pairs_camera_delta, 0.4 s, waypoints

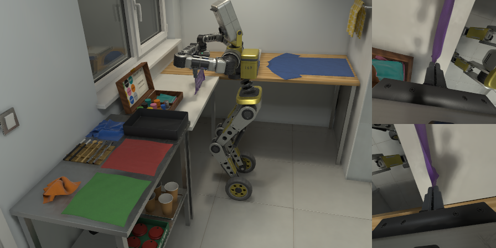R 132 -462 2524, 5 88 47, -96 -8 26, 2. L 68 -349 2324, 6 88 47, 96 7 -25, 2. Base. Camera 959, -5 -88 -48

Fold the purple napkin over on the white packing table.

R: position x=+1 y=+23 z=+13 rotation rx=+0.0 ry=+0.0 rz=+0.0 grip=+2 | L: position x=+1 y=+22 z=+12 grip=+2 | base forward=+0 left=+0 turn_left=+0.0
